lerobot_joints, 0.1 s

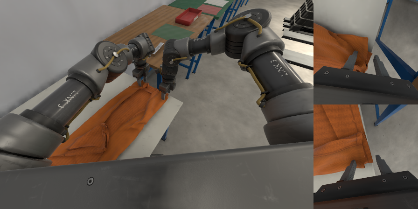R joints 96 10 -118 88 -63 8 -63, 534 -102 15, -3 2 -100, 78 -63 -3, 58. L joints 89 -18 -138 27 -65 41 15, 652 44 19, -2 3 -100, 78 -62 -3, 48. Torso joints 691. Base. Head -5 58. Camera 117 -6 572, 53 -5 -85, -9 -100 0
{"right_j1.pos": 95.7, "right_j2.pos": 10.3, "right_j3.pos": -117.7, "right_j4.pos": 88.2, "right_j5.pos": -62.5, "right_j6.pos": 8.1, "right_j7.pos": -62.8, "right_grip.pos": 53, "left_j1.pos": 88.9, "left_j2.pos": -17.9, "left_j3.pos": -138.0, "left_j4.pos": 26.9, "left_j5.pos": -65.0, "left_j6.pos": 40.5, "left_j7.pos": 15.4, "left_grip.pos": 44, "t1.pos": 690.8, "forward.pos": 0.0, "left.pos": 0.0, "turn_left.pos": 0.0, "pan.pos": -5.0, "tilt.pos": 58.0}

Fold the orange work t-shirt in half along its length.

{"right_j1.pos": 96.2, "right_j2.pos": 10.3, "right_j3.pos": -117.4, "right_j4.pos": 88.7, "right_j5.pos": -62.9, "right_j6.pos": 8.4, "right_j7.pos": -62.5, "right_grip.pos": 53, "left_j1.pos": 88.5, "left_j2.pos": -18.0, "left_j3.pos": -135.7, "left_j4.pos": 25.1, "left_j5.pos": -67.4, "left_j6.pos": 39.1, "left_j7.pos": 12.7, "left_grip.pos": 44, "t1.pos": 689.1, "forward.pos": -0.1, "left.pos": 0.0, "turn_left.pos": 0.0, "pan.pos": -5.0, "tilt.pos": 58.0}
